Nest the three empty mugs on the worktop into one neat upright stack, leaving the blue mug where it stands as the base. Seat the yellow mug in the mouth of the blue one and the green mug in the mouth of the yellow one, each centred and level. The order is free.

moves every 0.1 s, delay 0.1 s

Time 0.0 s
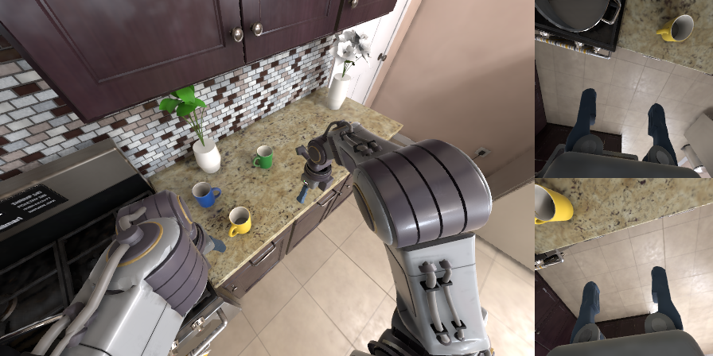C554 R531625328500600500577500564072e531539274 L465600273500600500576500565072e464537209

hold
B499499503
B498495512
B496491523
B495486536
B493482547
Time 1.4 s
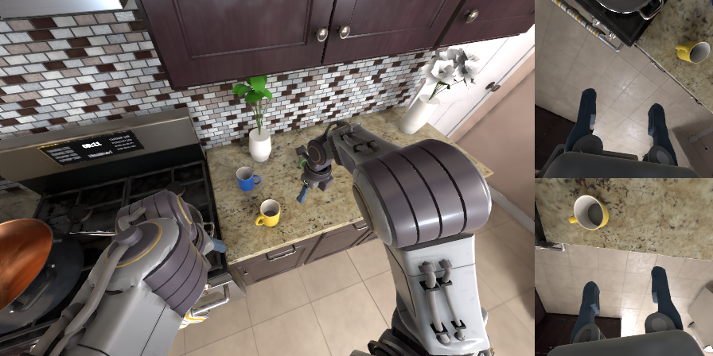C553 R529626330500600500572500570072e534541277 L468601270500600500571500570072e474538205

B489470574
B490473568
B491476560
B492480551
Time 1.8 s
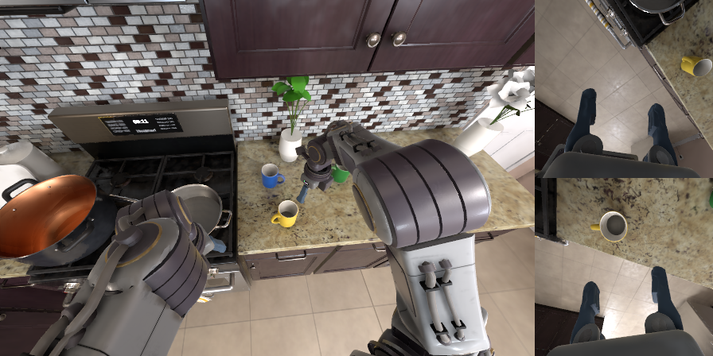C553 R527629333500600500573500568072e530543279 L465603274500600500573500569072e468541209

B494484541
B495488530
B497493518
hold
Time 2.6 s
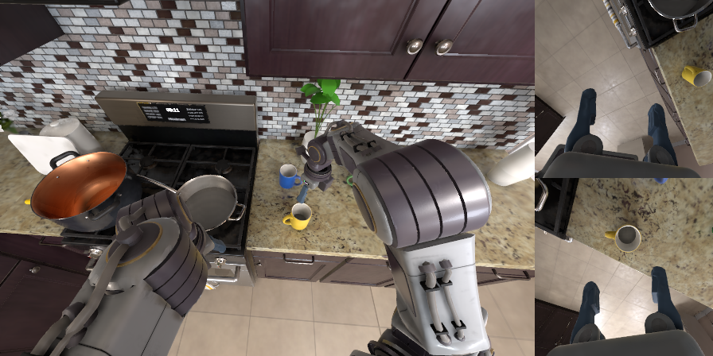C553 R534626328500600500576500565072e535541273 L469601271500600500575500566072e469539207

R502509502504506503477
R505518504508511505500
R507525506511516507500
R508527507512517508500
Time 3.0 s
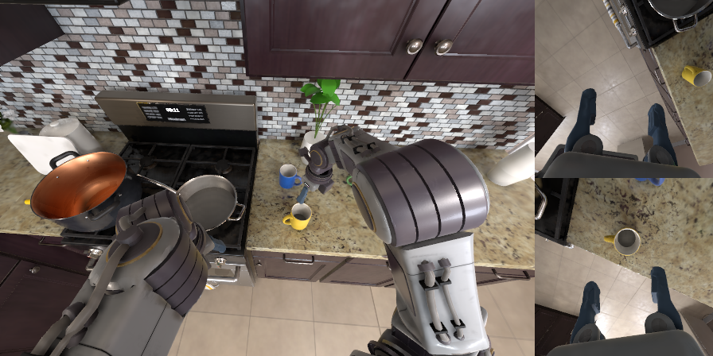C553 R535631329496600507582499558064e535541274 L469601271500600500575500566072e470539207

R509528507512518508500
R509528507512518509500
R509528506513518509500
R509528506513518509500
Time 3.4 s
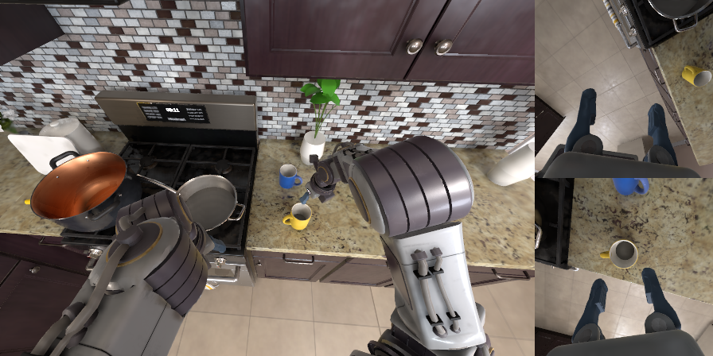C553 R538640331489597522592501540049e536543278 L469601271500600500575500566072e469539207

R509527506513518508500
R508527507513518508500
R508527507513518508500
R508528506512518508500
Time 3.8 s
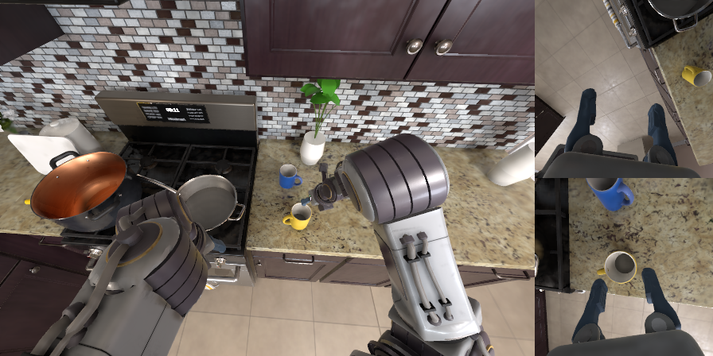C553 R540649333486592538598506521049e536548283 L469601271500600500575500566072e469539207

R508531505510515507500
R508532504508511505500
R506530503505507503500
R504525502
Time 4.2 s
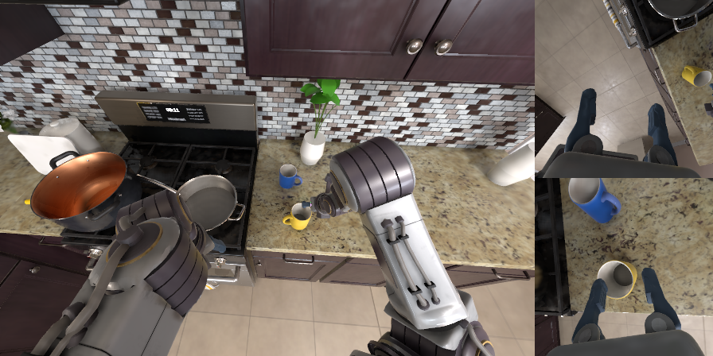C553 R543660335487586548599511508049e535556290 L469601271500600500575500566072e470539207

R501516501501501501500
hold
R500503500
hold
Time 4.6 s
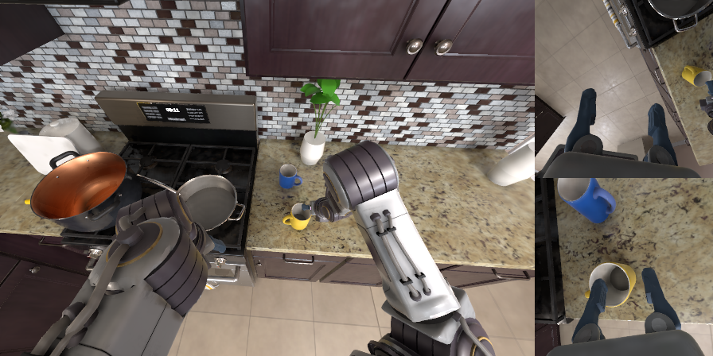C553 R543664335487586549599512507049e535559293 L469601271500600500575500566072e470539207

hold
hold
R500510499
R500520499
R500528499
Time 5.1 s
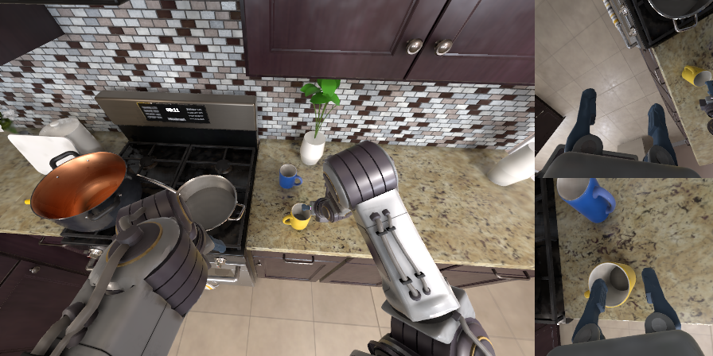C553 R543665335486586549599512507049e535561294 L469601271500600500575500566072e469539207

R500529500500500500486
R500525499
R500519500
R500512500
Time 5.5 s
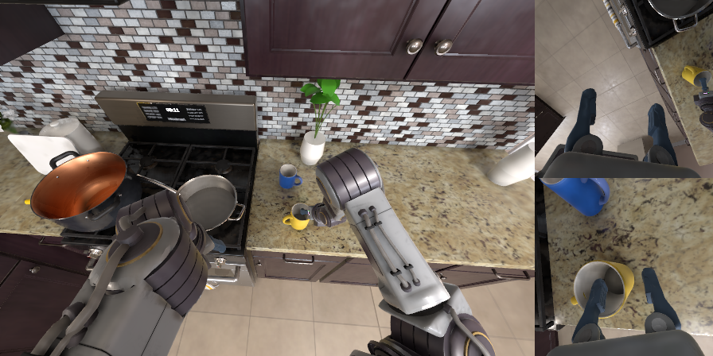C553 R543674335486586549599512507047e534569298 L469601271500600500575500566072e470539207

hold
hold
R500500500500500500465
hold
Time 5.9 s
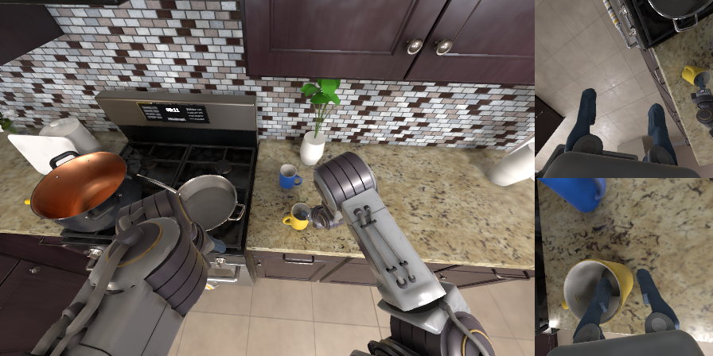C553 R543676335486586549599512507034e534571298 L469601271500600500575500566072e470539207

hold
hold
hold
hold
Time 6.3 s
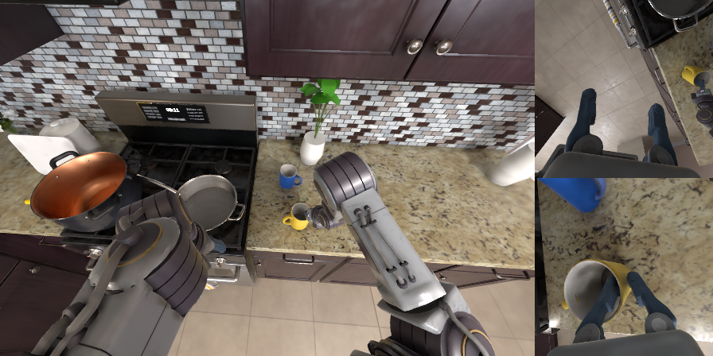C553 R543676335486586549599512507004e534570298 L469601271500600500575500566072e469539207

hold
hold
hold
hold
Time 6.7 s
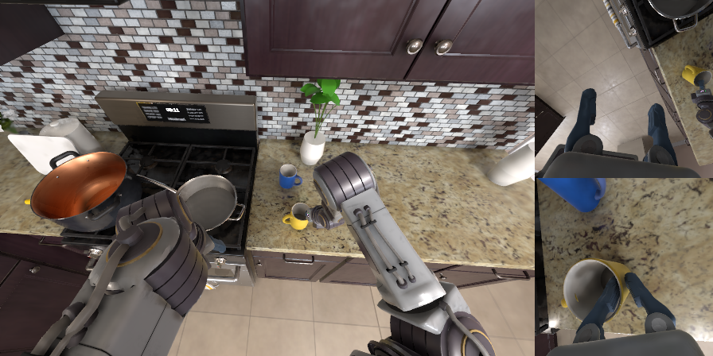C553 R543676335487586549599511507003e534571298 L469601271500600500575500566072e469539207

R499485505e498488494
R498470513
R495455526
R493449537
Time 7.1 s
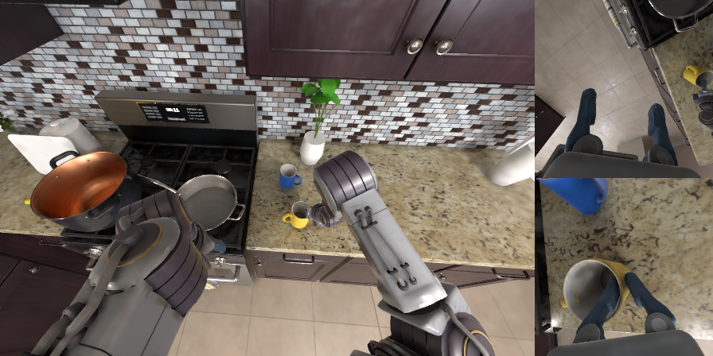C553 R543671337487586549599511507003e534565296 L469601271500600500575500566072e469539207

R491447545
R490449551
R490454555
R489460559
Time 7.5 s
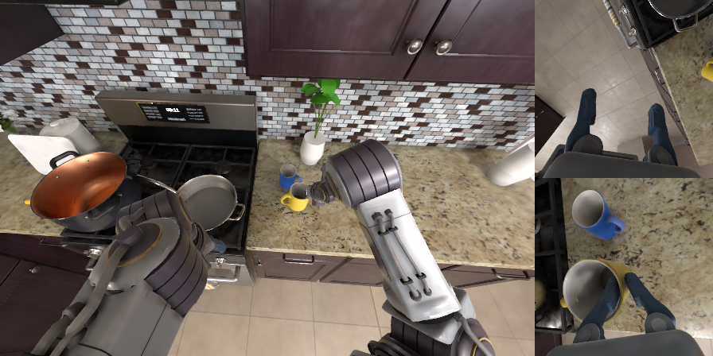C553 R540655352487586549599511507003e537557292 L469601271500600500575500566072e469539207

R488472564
R488483566
R488493563500500500500
R490499556
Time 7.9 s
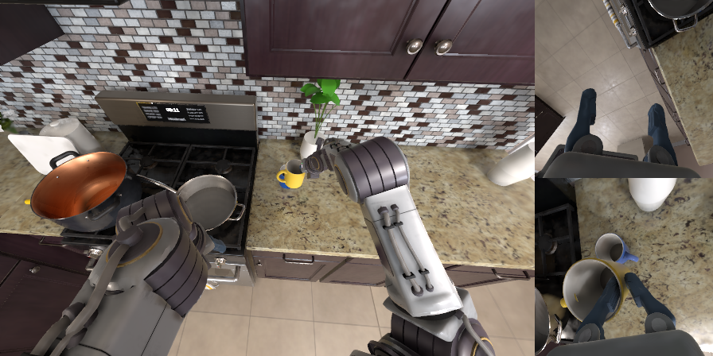C553 R536646372487587548599511507003e542563298 L469601271500600500575500566072e469539207

R493505540
R496511526
R498511512
R500507505501500501500
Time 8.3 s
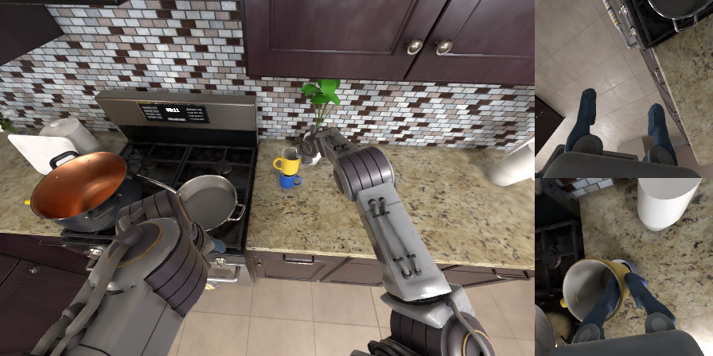C553 R533648385488587548599511507003e545574304 L469601271500600500575500566072e469539207

hold
hold
R500500500
hold
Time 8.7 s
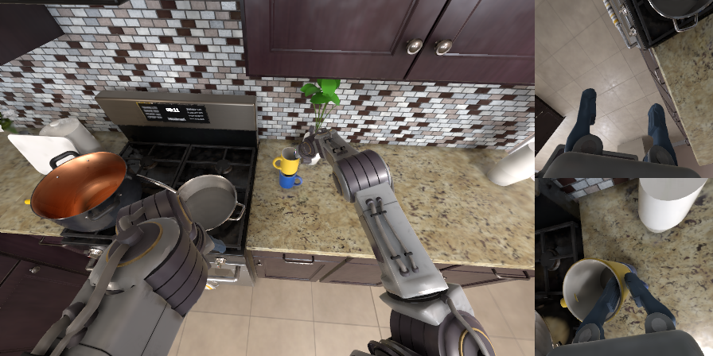C553 R533649386487586549599511507003e545575304 L469601271500600500575500566072e469539207

R499502500
R499505500
R498508500500500500500
R499510500
R500509500
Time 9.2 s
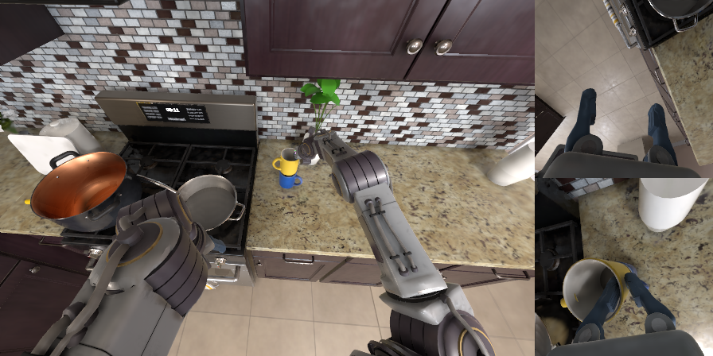C553 R533651386487586549599511507003e545576305 L469601271500600500575500566072e469539207

R500508500
R500506500
hold
hold
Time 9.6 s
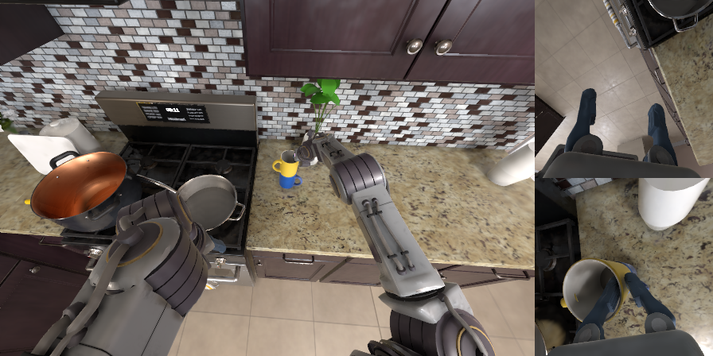C553 R533653386487586549599511507003e545578305 L469601271500600500575500566072e469539207

R499501500500500500500
R499501500
hold
R499502500500500500524
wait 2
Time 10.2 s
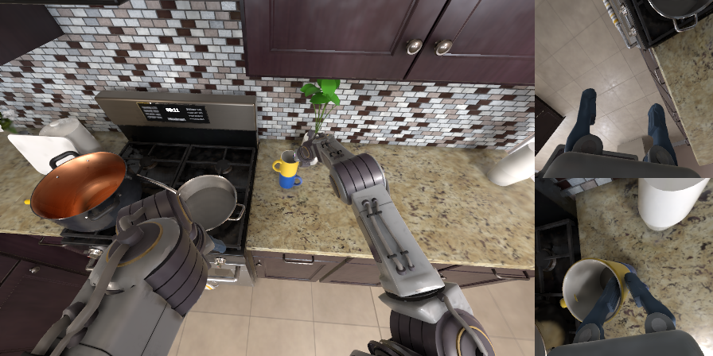C553 R533654386487586549599511507003e545578305 L469601271500600500575500566072e469539207

hold
hold
hold
hold
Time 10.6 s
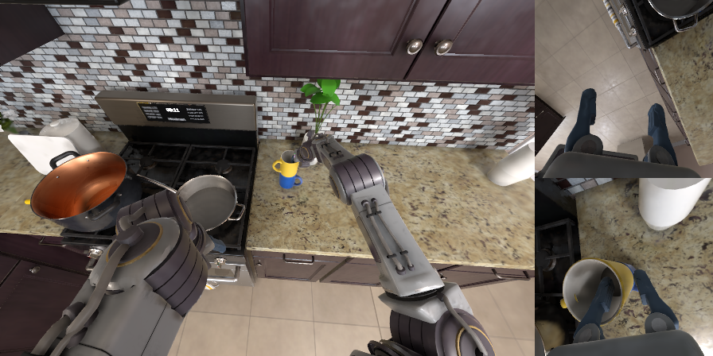C553 R533654386487586549599511507030e545578305 L469601271500600500575500566072e469539207

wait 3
R500484500500500500519
R503469500
R515458499501502499500
R531459497502505499500
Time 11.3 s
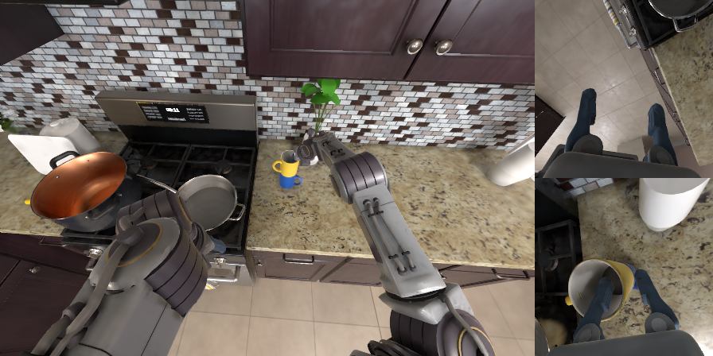C553 R533648386487586549599511507036e545572304 L469601271500600500575500566072e469539207

R549472494502509499500
R563485493503511499500
R571498492503513498500
R574506492504514498500
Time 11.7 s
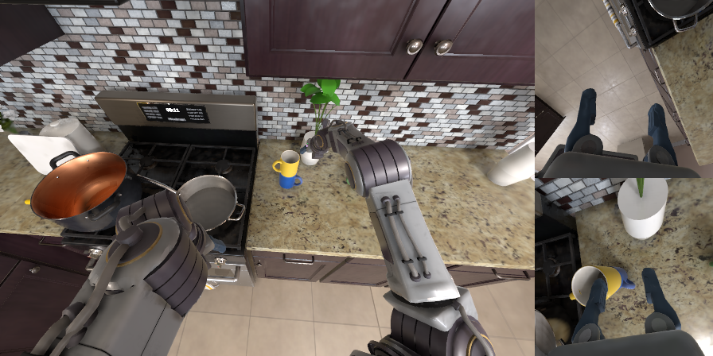C553 R549639385493585553599510498049e551564301 L469601271500600500575500566072e469539207

R573512491504514498500e519499503
R573515491504514498500
R572517491504514498500
R572519492504514498500
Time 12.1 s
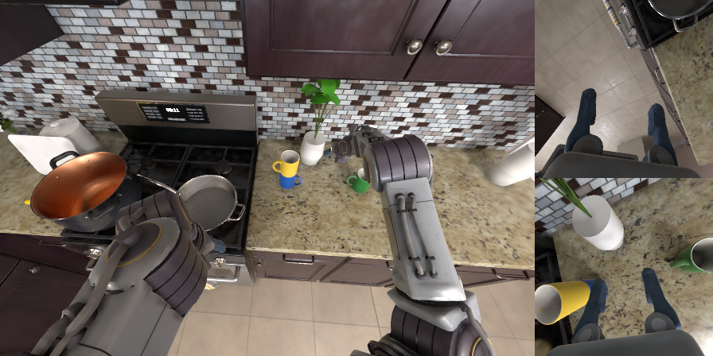C553 R573643382503582557598508483049e558564303 L469601271500600500575500566072e469539207

R572520492504514498500
R572520492505513498500
R571520491505513498500
R570520491505513498500
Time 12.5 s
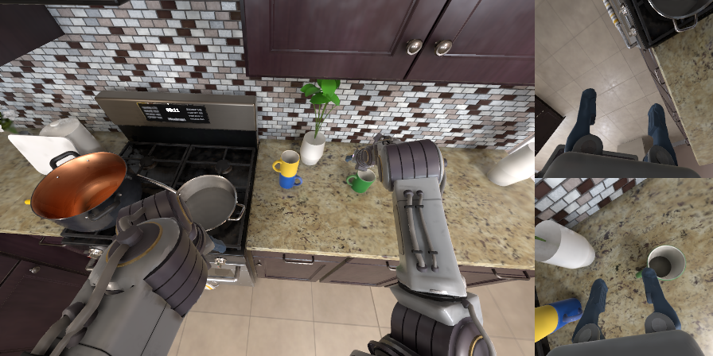C553 R597649380514579559595508468049e568569305 L469601271500600500575500566072e469539207

R562522492504511499500
R553525494503509499500
R536525496
R521523497
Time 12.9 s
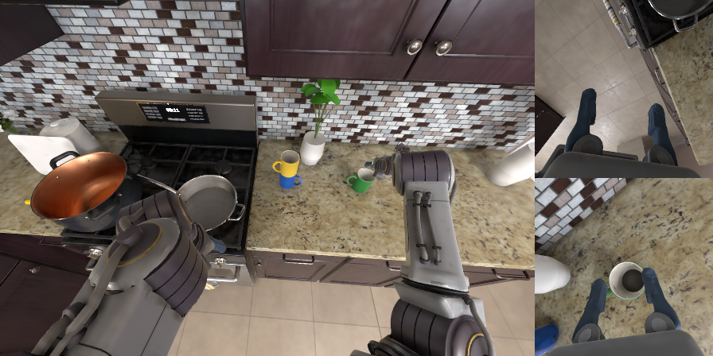C553 R617657377522577560590508457049e578578306 L469601271500600500575500566072e469539207

R509515499
hold
hold
hold
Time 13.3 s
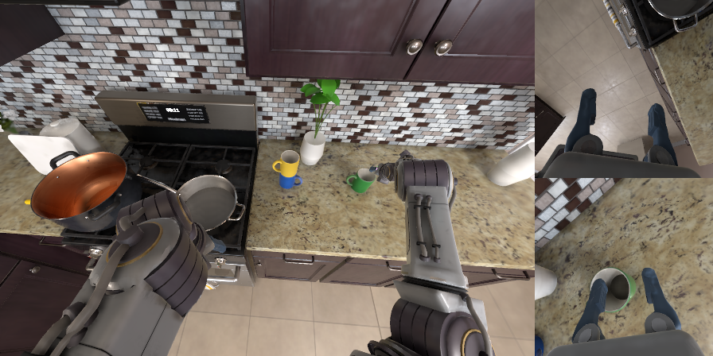C553 R620662377523576561590508456049e580581306 L469601271500600500575500566072e469539207

hold
R500500500
R500502500
R499511500
R498521500
R499528500
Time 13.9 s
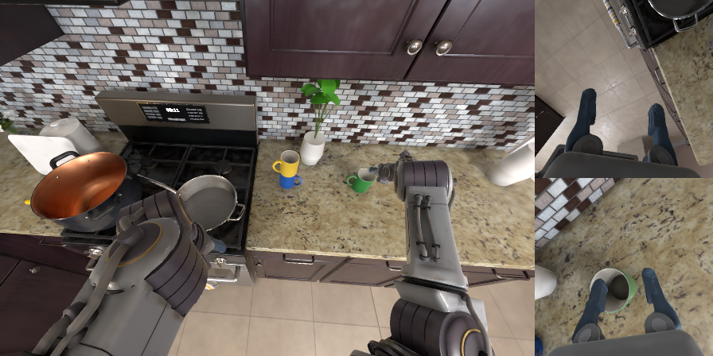C553 R620664377523576561590508456049e580583306 L469601271500600500575500566072e469539207

R500530500499500500486
R500525500
R500520499
R500512499
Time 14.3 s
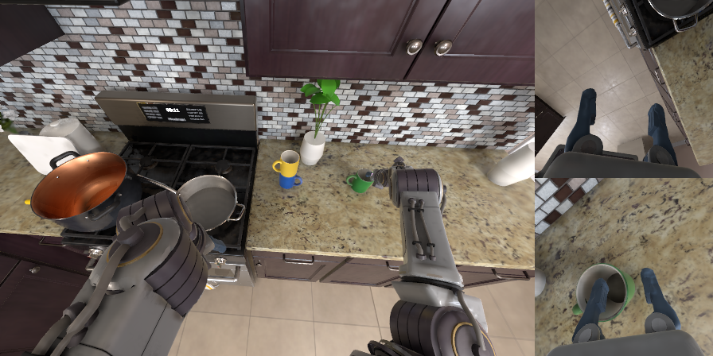C553 R620673377523577560590508456039e581591307 L469601271500600500575500566072e469539207

hold
hold
R500500500500500500465
hold
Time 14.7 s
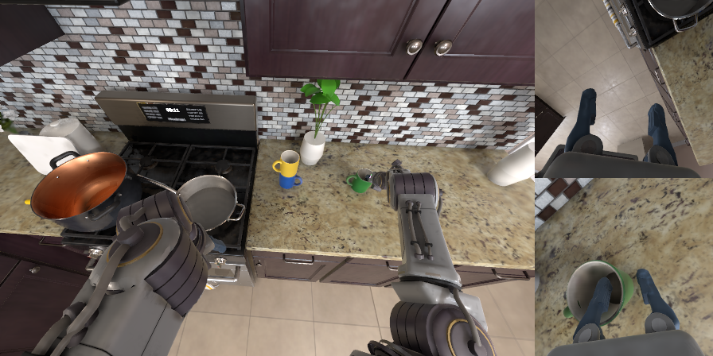C553 R620675377523577560590508456035e581592307 L469601271500600500575500566072e469539207

hold
hold
hold
hold
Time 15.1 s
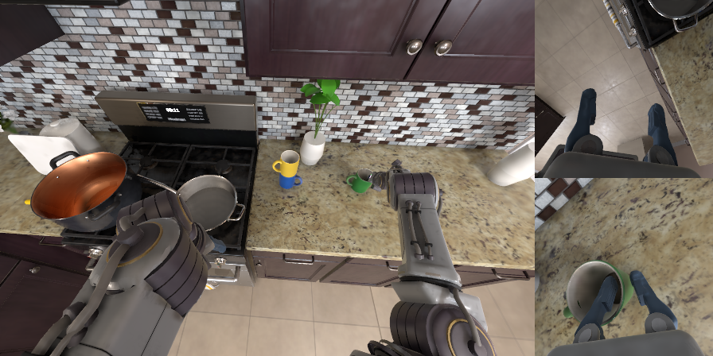C553 R620675377523577560590508456009e581592307 L469601271500600500575500566072e469539207

hold
hold
hold
hold
